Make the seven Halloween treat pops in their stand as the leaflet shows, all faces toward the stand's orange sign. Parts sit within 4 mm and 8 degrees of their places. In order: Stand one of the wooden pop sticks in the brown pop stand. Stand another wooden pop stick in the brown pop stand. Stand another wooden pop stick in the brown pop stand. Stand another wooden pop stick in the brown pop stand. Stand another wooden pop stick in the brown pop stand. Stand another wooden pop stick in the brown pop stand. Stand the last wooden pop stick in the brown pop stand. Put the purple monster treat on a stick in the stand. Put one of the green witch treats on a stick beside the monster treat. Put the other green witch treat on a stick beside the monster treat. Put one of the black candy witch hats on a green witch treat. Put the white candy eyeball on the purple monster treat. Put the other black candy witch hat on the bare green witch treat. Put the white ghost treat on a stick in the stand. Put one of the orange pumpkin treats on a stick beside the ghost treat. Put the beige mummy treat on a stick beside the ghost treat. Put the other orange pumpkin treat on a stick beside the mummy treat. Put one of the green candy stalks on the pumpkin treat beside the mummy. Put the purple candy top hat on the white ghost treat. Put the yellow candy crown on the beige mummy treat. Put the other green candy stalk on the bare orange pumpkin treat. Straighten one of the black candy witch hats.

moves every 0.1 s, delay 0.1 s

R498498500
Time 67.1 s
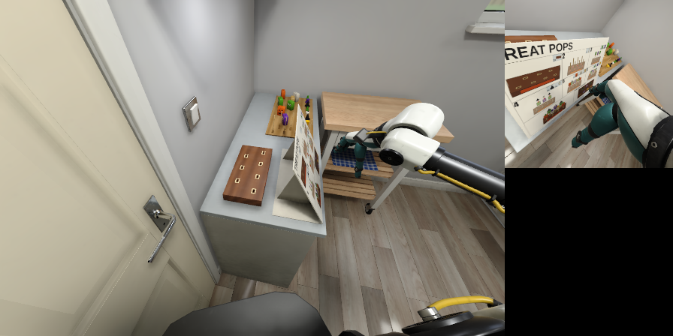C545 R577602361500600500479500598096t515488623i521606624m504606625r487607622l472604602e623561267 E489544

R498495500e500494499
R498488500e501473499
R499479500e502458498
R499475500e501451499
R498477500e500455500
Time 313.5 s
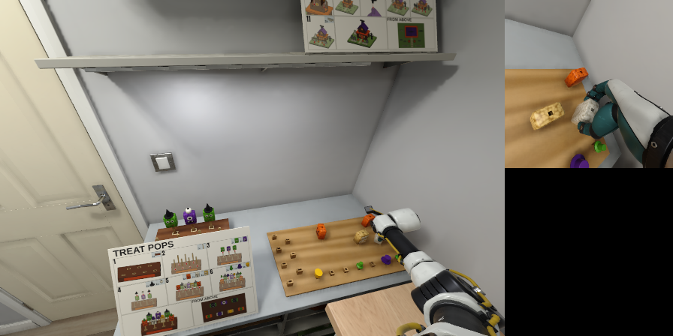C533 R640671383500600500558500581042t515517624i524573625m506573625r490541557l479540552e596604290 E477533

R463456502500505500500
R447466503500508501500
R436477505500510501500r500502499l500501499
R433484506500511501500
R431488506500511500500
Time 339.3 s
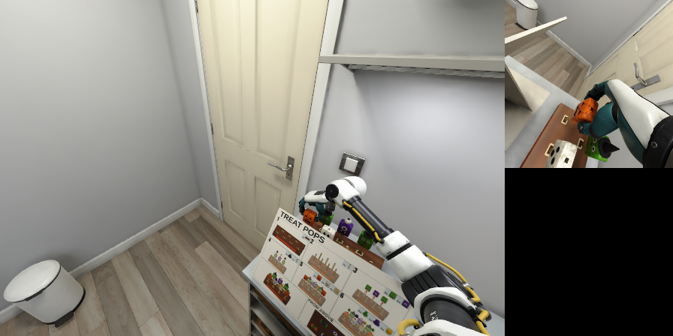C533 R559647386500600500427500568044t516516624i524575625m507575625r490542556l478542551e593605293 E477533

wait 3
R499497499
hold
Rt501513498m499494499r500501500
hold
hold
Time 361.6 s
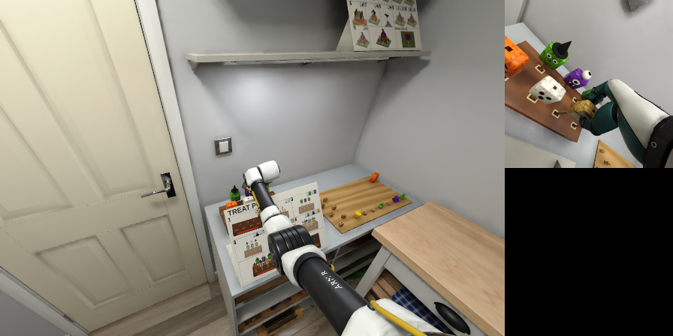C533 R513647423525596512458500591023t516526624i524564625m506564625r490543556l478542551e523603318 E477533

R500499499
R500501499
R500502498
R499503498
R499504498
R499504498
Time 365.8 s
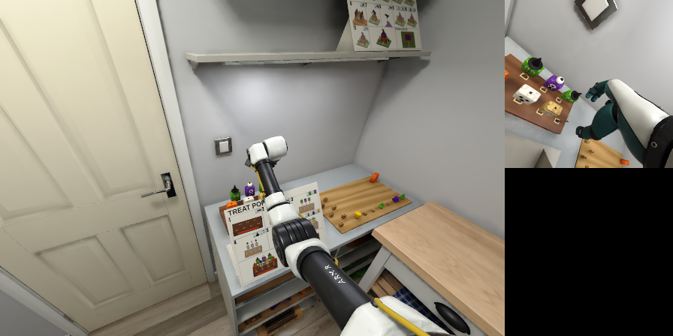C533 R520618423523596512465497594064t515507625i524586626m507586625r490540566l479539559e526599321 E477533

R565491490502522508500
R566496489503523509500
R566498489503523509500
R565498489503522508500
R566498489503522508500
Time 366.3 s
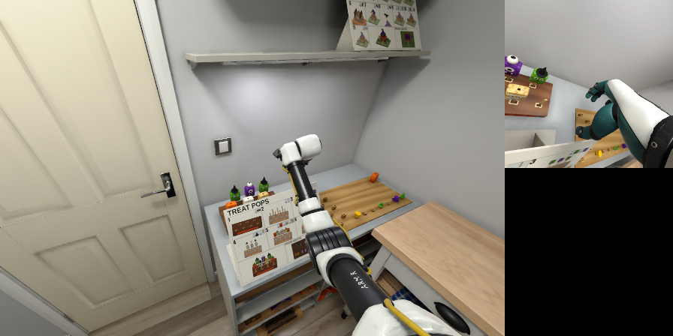C533 R551615419512599509502490599064t515507625i524586626m507586625r490540566l479539559e546604319 E477533

R566498489503523508500
R566498489503523509500
R566497489503523509500
R566497488504523508500
R566498488504523508500
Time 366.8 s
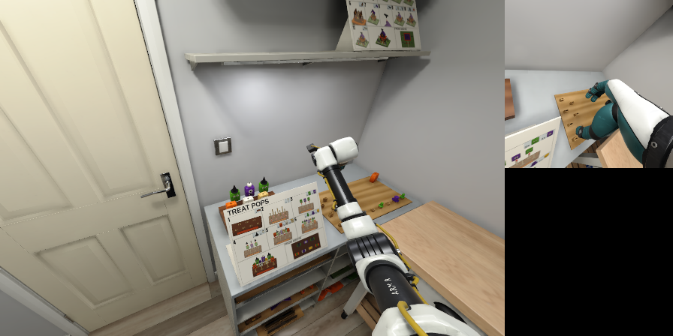C533 R583615414501599512542489590064t515507625i524586626m507586625r490540566l479539559e570603313 E477533

R566498488503523508500
R566498489503522508500
R566498489503523508500
R566498488503523508500
R563497488503522508500
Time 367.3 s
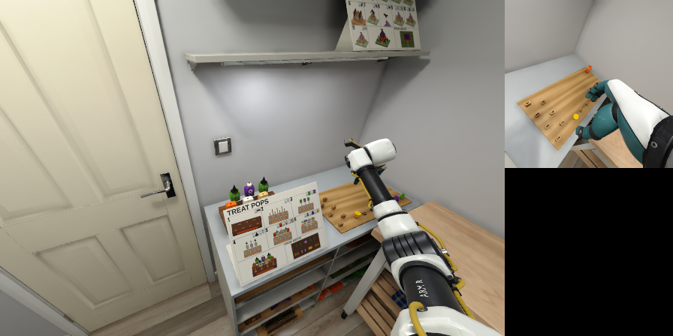C533 R616615410493598518574493567064t515507625i524586626m507586625r490540566l479539559e586595308 E477533

R557497489503520507500
R545501491503516506500
R530507493502511504500
R515509495501506501500
R504505497500503500500
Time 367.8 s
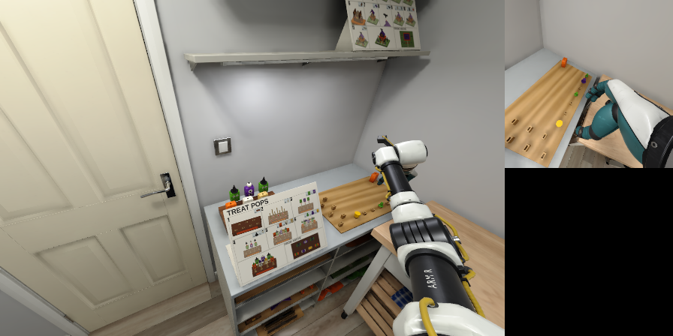C533 R639617407488596524590500544064t515507625i524586626m507586625r490540566l479539559e588586311 E477533

hold
hold
hold
R499498497
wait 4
B500499500
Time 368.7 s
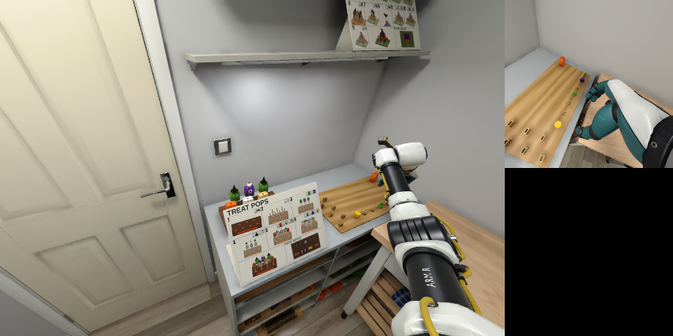C533 R640618407488596524590500543064t515507625i524586626m507586625r490540566l479539559e587586312 E477533

B500496501
R499498497 B500492502
B501487504
B501482505
B501477506
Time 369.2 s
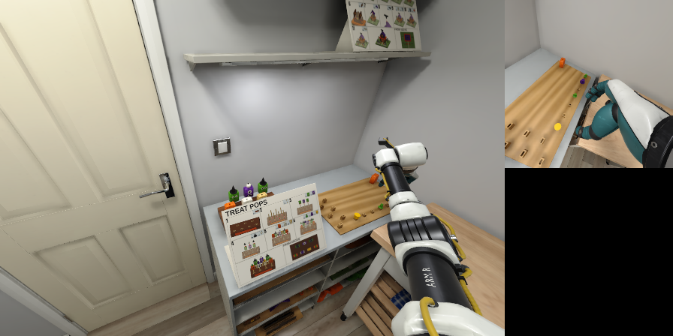C533 R641618407488596525590500543064t515507625i524586626m507586625r490540566l479539559e588586312 E477533

B502474507
B502470508
B502467508
B502464509
B503460510
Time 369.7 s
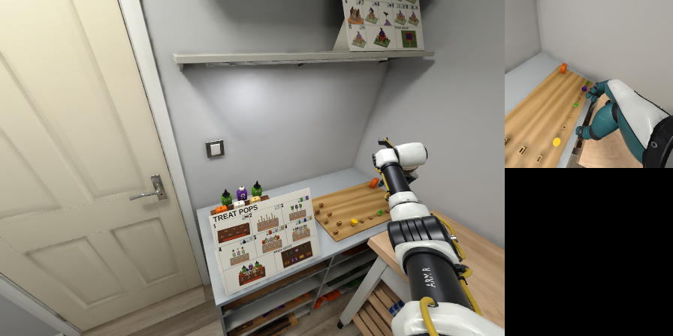C533 R640618407488596525591500543064t515507625i524586626m507586625r490540566l479539559e586586311 E477533

B503457511
B503455512
B503453513
B503452513
B503451513
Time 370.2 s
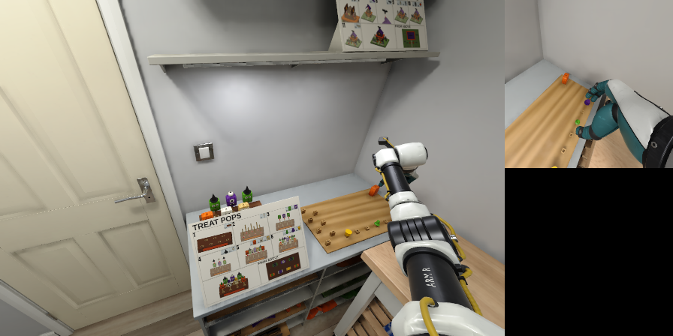C533 R640618407488596524591500543064t515507625i524586626m507586625r490540566l479539559e587586312 E477533

B503450513
B503451513
B503450513
B503451512
B503451512
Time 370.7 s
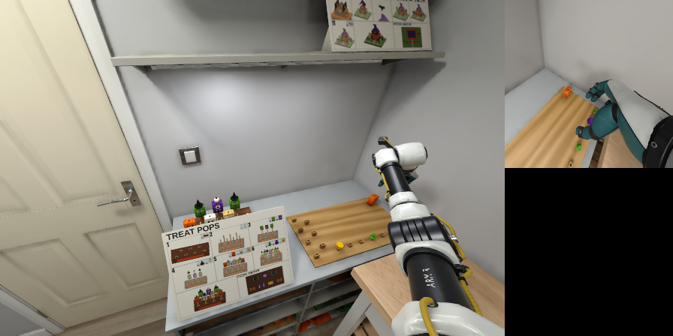C533 R640618407488596524590500543064t515507625i524586626m507586625r490540566l479539559e585586310 E477533

B503453512
B503456512
B503458512
B503460511
B503463509
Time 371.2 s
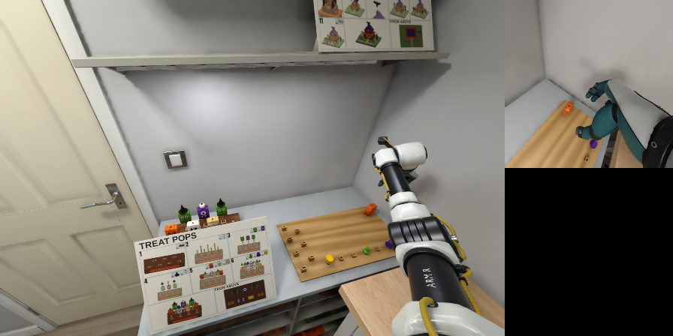C533 R640618407488596524590500543064t515507625i524586626m507586625r490540566l479539559e587586311 E477533

B502467508
B502470508
B501474507
B501478506
B501482505
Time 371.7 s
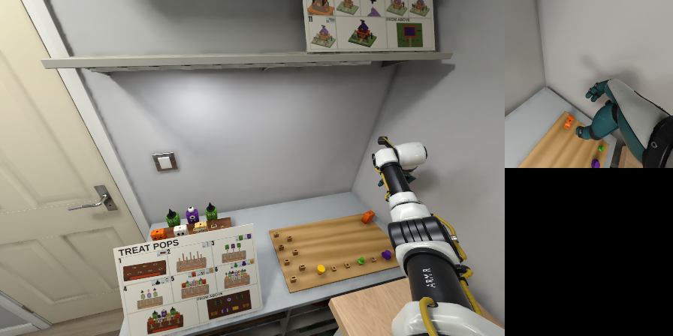C533 R640618407488596524590500543064t515507625i524586626m507586625r490540566l479539559e586586310 E477533

B501487503
B501491502
hold
hold
hold
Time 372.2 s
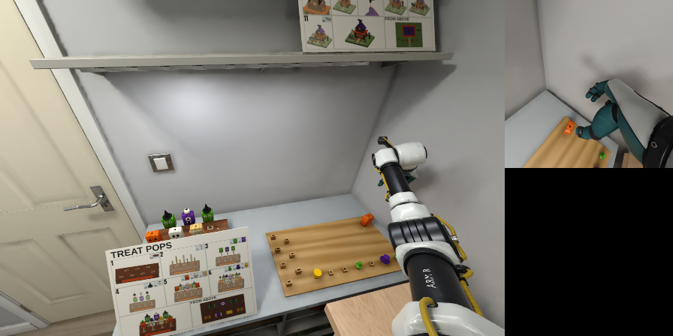C533 R640618407488596524590500543064t515507625i524586626m507586625r490540566l479539559e587586311 E477533

hold
hold
hold
hold
hold
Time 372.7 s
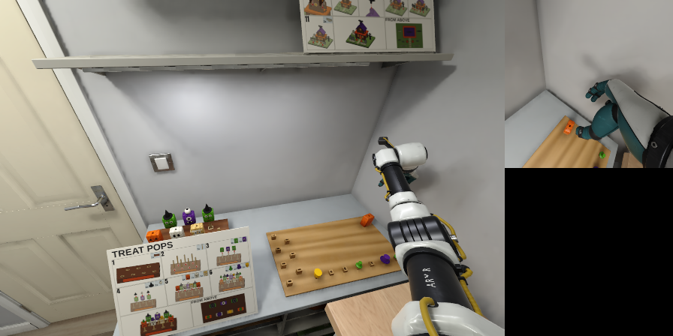C533 R640618407488596524590500543064t515507625i524586626m507586625r490540566l479539559e588586312 E477533

hold
hold
hold
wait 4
R498500497
R498504497e498504502
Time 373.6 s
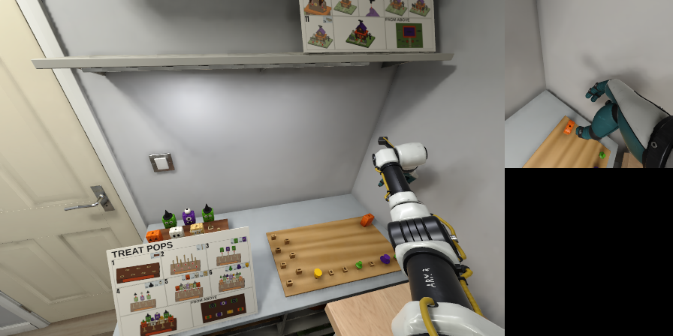C533 R640618407488596524590500543064t515507625i524586626m507586625r490540566l479539559e588586312 E477533

R499511497e498511503
R499518498e498519503
R498523498e499524502
R498527498e499525502
R499524498e499523501
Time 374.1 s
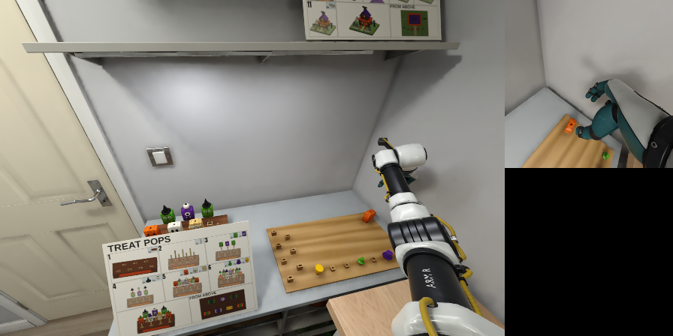C533 R640620407488596524590500543064t515507625i524586626m507586625r490540566l479539559e588585311 E477533

R499521497e499522502
R498519497e500522502
R498519497e500522502
R499520497500500500500e500522502
R499520497e501522502
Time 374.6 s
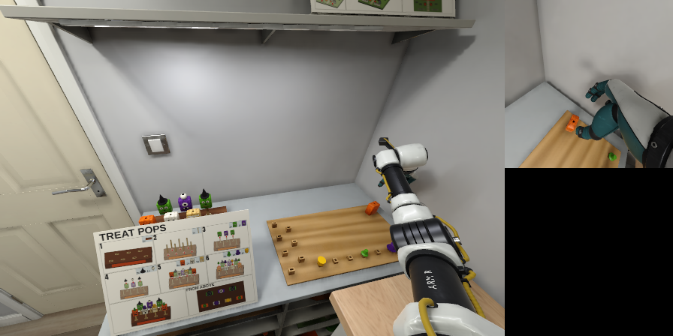C534 R641620405488596524591500543064t515507625i524586626m507586625r490540566l479539559e589586309 E477533

R498521498e501523501
R498520498e501523501
R499519497e502523501
R499520497e503523500
R499520497e502523500
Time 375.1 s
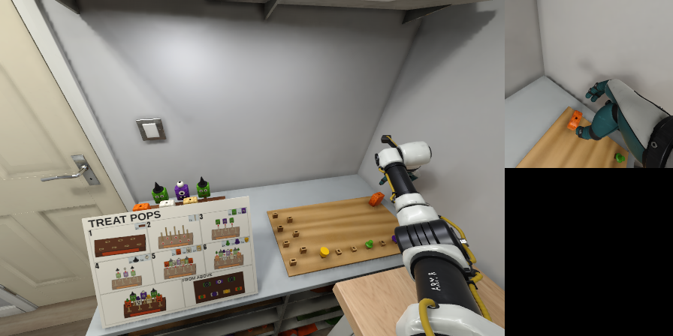C535 R643619402488596524591500543064t515507625i524586626m507586625r490540566l479539559e592586306 E477533

R499520498e502522500
R499518498e503522500
R499514497e505520500
R499507497e504515500
hold
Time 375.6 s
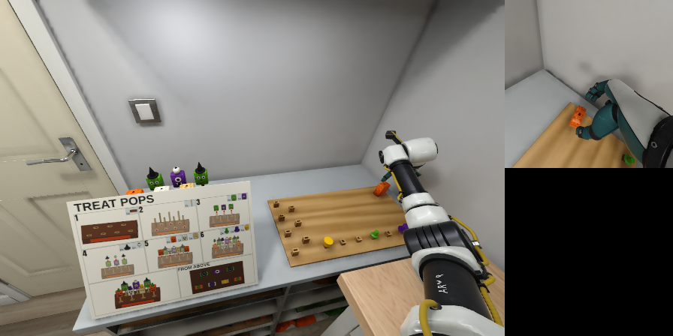C537 R645616398488596524591500542064t515507625i524586626m507586625r490540566l479539559e597585300 E477533

hold
hold
hold
hold
R500506503501500500500
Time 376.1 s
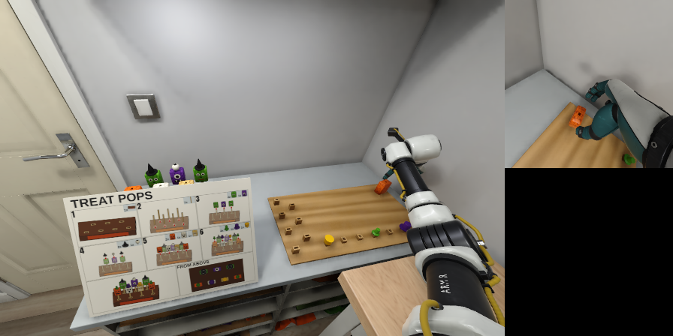C537 R645615398488596524591500542064t515507625i524586626m507586625r490540566l479539559e598585300 E477533

R501511507
R500509506
R499503502
hold
hold
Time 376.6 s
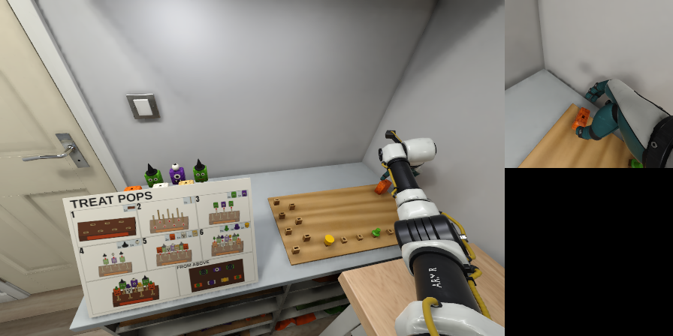C537 R645619400488596525590500543064t515507625i524586626m507586625r490540566l479539559e593585304 E477533

hold
hold
R499498497
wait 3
R498508497500503500500
R498517496500507500500
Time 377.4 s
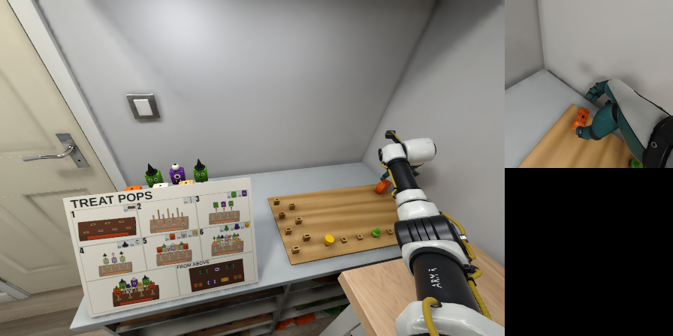C537 R645619400488596525591500542064t515507625i524586626m507586625r490540566l479539559e593585304 E477533

R497525496500507500500
R498525497
R498522498
R499517497
R499509497
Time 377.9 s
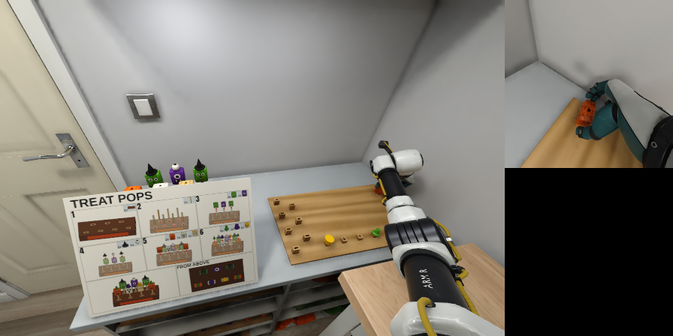C537 R645631400490596526593500536064t515507625i524586626m507586625r490540566l479539559e590589305 E477533

hold
R499498497
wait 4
Rt500504500i500496500m500495500
hold
Rt500504500i500496500m500495500
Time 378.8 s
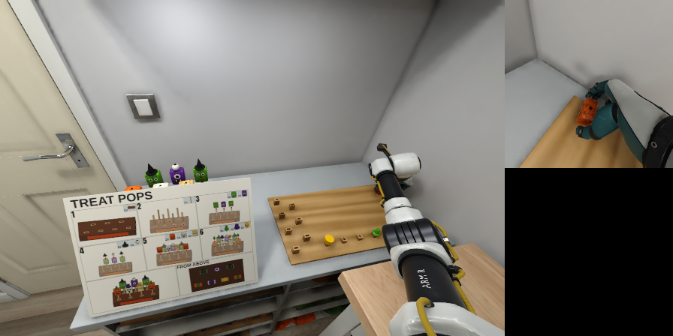C537 R645633400490596526593500536060t515509625i524584626m507583625r490540566l479539559e589590305 E477533

Rt500504500i500495500m500495500
Rt500504500m500495500
Rt500504500i500495500m500495500
Rt500504500i500495500m500495500
Rt500504500i500494500m500499500
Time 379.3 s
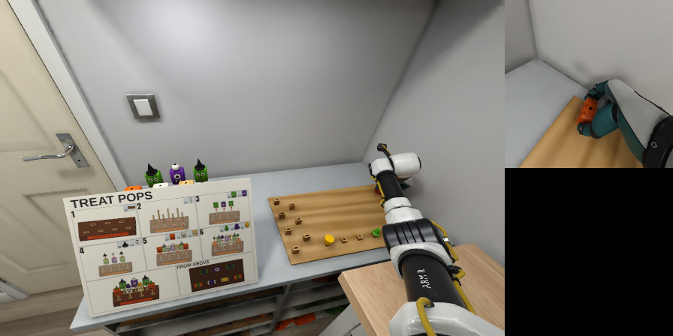C537 R645633400490596526593500536047t515514625i524577626m506576625r490540566l479539559e589590305 E477533

Rt500499500i500494500
Rt500502499i500498499m500498499
Rt501508499i499497499m500496499r500500499l500500499
Rt501514498i499496499m500494499r500500497l500500497
hold
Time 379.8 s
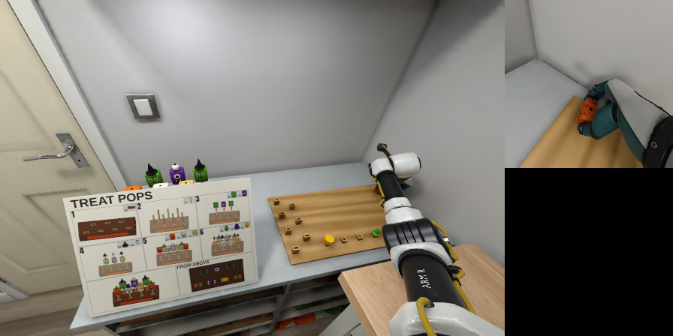C537 R645633400490596526593500536045t515515624i524574625m507575625r490540566l479539559e589590305 E477533

Ri499494499m500494498r500500497l501501497
Rr500500497
Rr500500497l501501498
Rr500500497l500500498
R499495497
